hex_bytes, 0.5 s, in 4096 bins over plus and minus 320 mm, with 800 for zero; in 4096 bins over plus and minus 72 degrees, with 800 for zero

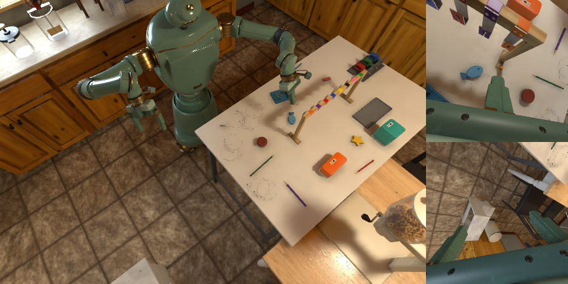R -307 843 521, 23 87 -43, 93 -33 -17, 110. L 326 954 713, 28 88 -38, -63 -14 -77, 0. Base. Camera 1153, -5 88 47, 100 6 0

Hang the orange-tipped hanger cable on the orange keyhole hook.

80080080080080080000084E8148B780580286BFC6800800800
